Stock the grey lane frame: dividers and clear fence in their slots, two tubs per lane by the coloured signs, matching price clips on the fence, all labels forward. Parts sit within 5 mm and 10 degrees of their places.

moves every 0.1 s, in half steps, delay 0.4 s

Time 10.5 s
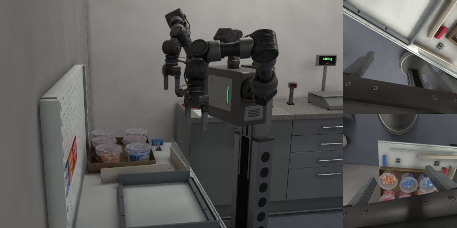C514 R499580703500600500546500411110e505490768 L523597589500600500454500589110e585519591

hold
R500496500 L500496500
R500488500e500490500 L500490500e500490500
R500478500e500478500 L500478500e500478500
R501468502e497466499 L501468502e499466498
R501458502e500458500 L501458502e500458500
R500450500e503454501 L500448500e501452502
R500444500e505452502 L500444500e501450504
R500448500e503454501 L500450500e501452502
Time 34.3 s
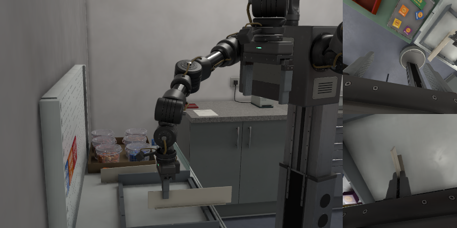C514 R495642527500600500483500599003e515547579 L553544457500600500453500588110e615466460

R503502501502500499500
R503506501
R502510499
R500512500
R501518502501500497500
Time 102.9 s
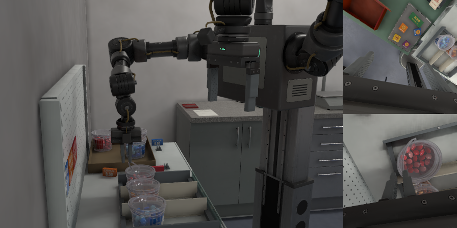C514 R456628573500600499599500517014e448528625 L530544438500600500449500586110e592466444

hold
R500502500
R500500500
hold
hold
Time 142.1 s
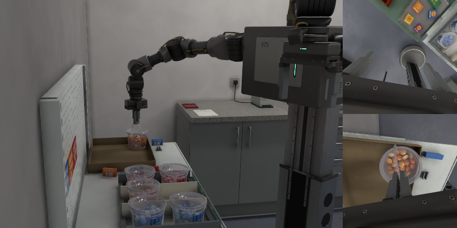C514 R453626712500600500588500548004e507527711 L573544447500600500443500582110e634466458

Re502506499
Re504508500
Re504510500
Re504514500
Re503516501
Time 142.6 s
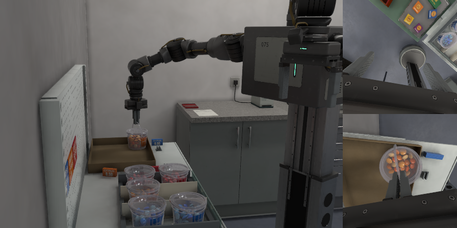C514 R453626712500600500588500548004e508528711 L573544447500600500443500582110e634466458

Re507516502
hold
Re503520501
Re504526500
Re504526500
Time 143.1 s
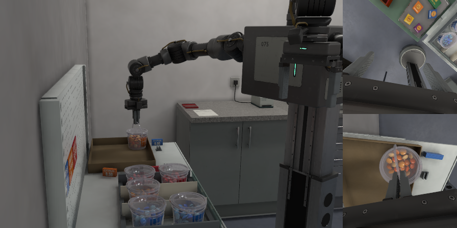C514 R453626712500600500588500547004e509531712 L573544447500600500443500582110e634466458

R499490498
R499470498
R499438492500502500500
R501410478500504500500
R502412471500506500500
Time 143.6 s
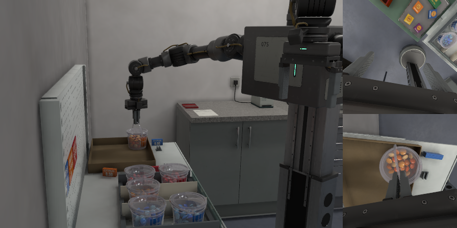C514 R453626712500600500588500548004e510536712 L573544447500600500443500582110e634466458

R501440474
R501470478500502500500
R499480481
R499480485500502500500
R501478487500502500500
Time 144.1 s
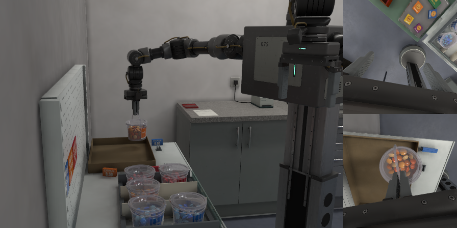C514 R453611708500600500589500545004e511525714 L573544447500600500443500582110e634466458

R502478482500502500500e497464497 Le502500499
R502478476
R500478470
R496470448500502500500e485442482
R494462419500506500500e478422470
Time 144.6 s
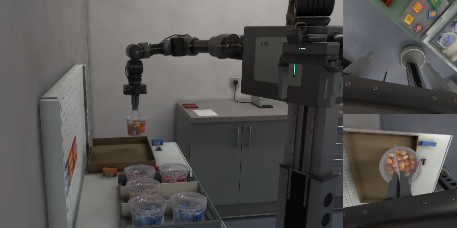C514 R453605704500600500590500544004e510523714 L573544447500600500443500582110e634466458

R496464393500506500500e468416454
R499472381500506500500
R500482380
R499488381500504500500
R499494383498506501500
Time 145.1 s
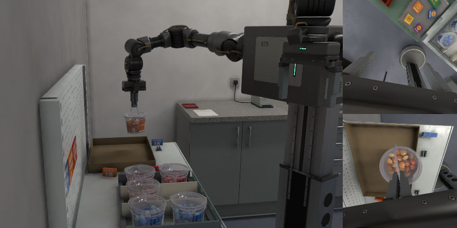C514 R452598693500600500591500541004e507509710 L573544447500600500443500582110e634466458

R504498383498506501500
R510498383498506501500
R516496383
R521494384500504500500
R527494383500506500500
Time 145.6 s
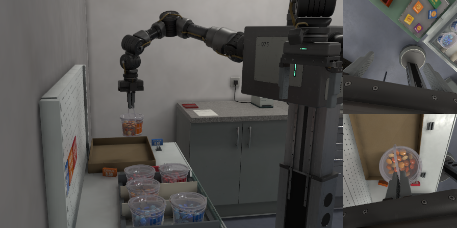C514 R452595662500600501593500537004e496496694 L573544447500600500443500582110e634466458

R532496386500506500500
R538496390500506500500
R545496392500506500500
R548496395498506501500e485496418
R553498395498504501500e487498419
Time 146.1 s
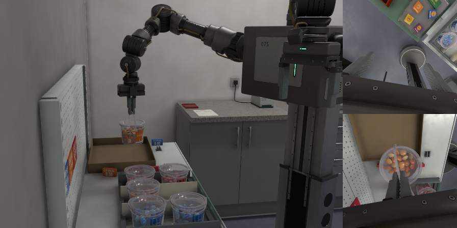C514 R457595631500600501594500533004e487491673 L573544447500600500443500582110e634466458

R560498397500504500500e491498414
R563496400500506500500
R566496403500506500500e494514421
R554496422498504501500e489534448
R532498460e490530480
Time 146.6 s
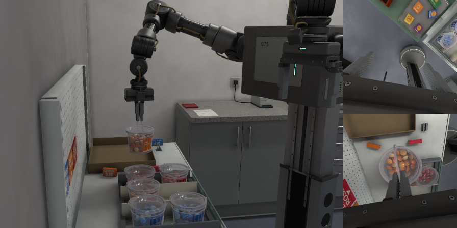C514 R468595603500600500596500528004e483489651 L573544447500600500443500582110e634466458

hold
hold
hold
hold
hold
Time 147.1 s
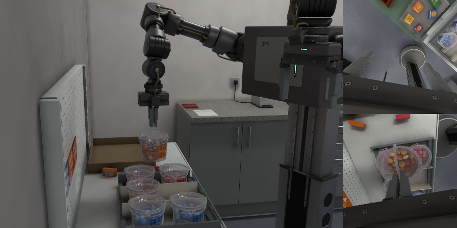C514 R482595582499600500597501525004e481493635 L573544446500600500443500582110e634466458

hold
hold
R500496500
hold
hold
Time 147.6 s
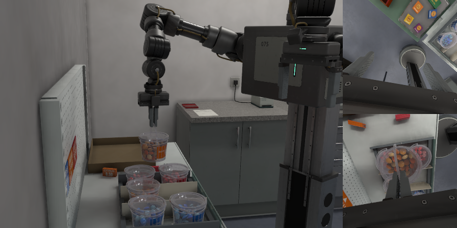C514 R482595583500600500597500525004e481493635 L573544447500600500443500582110e634466458

hold
hold
R501498502
R496494506500502500500
R488490513
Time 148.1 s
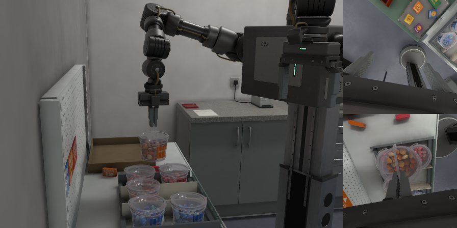C514 R482594582500600500597500525004e481493635 L573544447500600500443500582110e634466458

R477486519500504500500
R469480526500504500500
R461474534500506500500e507478531
R456470542500508500500e510472539
R452464550500508500500e512472545
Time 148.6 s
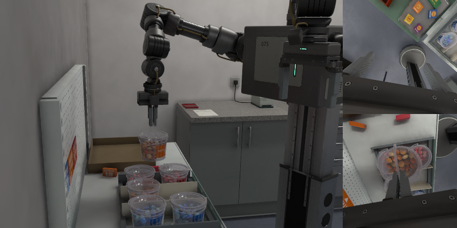C514 R481594583500600500597500524004e481492636 L573544447500600500443500582110e634466458

R449458557500510500500e514470550
R446454567500512500500e518468553
R443452577500514500500e521468556
R442448585501514502500e525468557
R445444593501516502500e528468558
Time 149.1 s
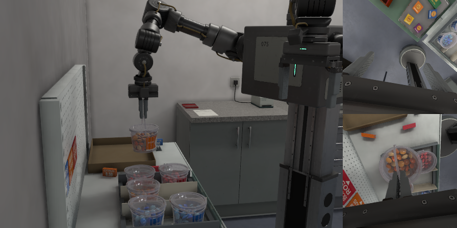C514 R471587593500600500598500518004e482487645 L573544447500600500443500582110e634466458

R449438604500518500500e533466560
R454438613500520500500e536468561
R459438626500522500500e539472565
R468442638501524502500e541474566
R480448646501526502500e544478567
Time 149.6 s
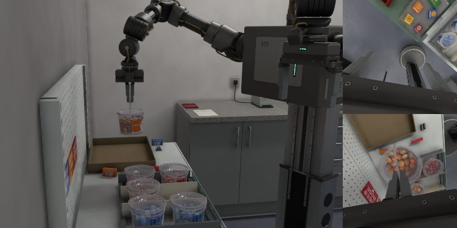C514 R456575613500600500600500506004e488479660 L573544447500600500443500582110e634466458

R492458657503528501500e545486571
R505472658500528500500e547496574
R518492658500528500500e548508578
R531512646502526499500
R540534630502522499500
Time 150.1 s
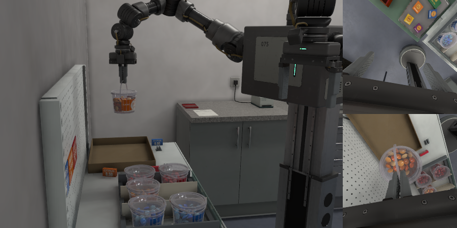C514 R446560646500600500599500486004e499473678 L573544447500600500443500582110e634466458

R543550606503518501500
R543562576503514501500e533570577
R540566549502508499500e525582568
R532564529e518586555
R525556514e513578540
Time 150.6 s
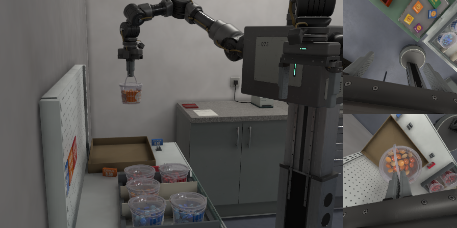C514 R451560685500600499593500463004e511477699 L573544447500600500443500582110e634466458

R520548503e509570531
R518546497500498500500e506560521
R516546492500496500500e504554516
R516550486500494500500e502546510
R514546480500492500500e501544508
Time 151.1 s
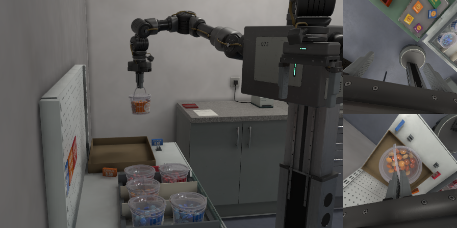C514 R460577698500600500590500457004e517496715 L573544447500600500443500582110e634466458

R511544477500492500500e494542502
R507538472500490500500e491538499
R506540466500488500500e485536493
R504540458500486500500e482532492
R502538452500484500500e478530487
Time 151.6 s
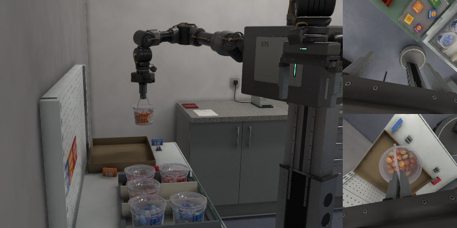C514 R464590695500600500592500461004e518510719 L573544447500600500443500582110e634466458

R498534449500480500500e476528481
R496526448500480500500
R492518450500480500500
R490514450500478500500e471512474 Le502500499
R489508453498478501500e472504476
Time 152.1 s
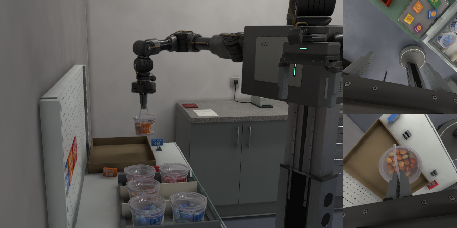C514 R465601686500600500596500472004e514519717 L573544447500600500443500582110e634466458

R484502451498476501500e469498473
R483496453500478500500e468496471
R485492465500482500500e473492474 Le500498500
R484490470500482500500e477490479
R486488473500484500500e480490480
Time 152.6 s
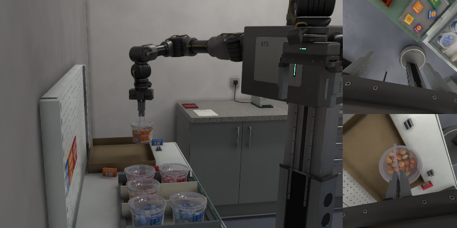C514 R463607674500600500599500489004e507524711 L573544447500600500443500582110e634466458

R485484478500486500500e482488481
R485482482500486500500e487486483
R486482486500488500500e489484487
R489484487500490500500e490488489
R490484489501492502500e493488486
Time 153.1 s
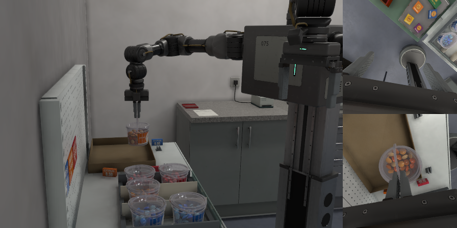C514 R459606664500600500600500507004e500523704 L573544447500600500443500582110e634465458

R491486493500492500500e493490492
R492488496500494500500e495490493
R495490498500496500500e497494497
R497490497e499492496
R499494496500498500500
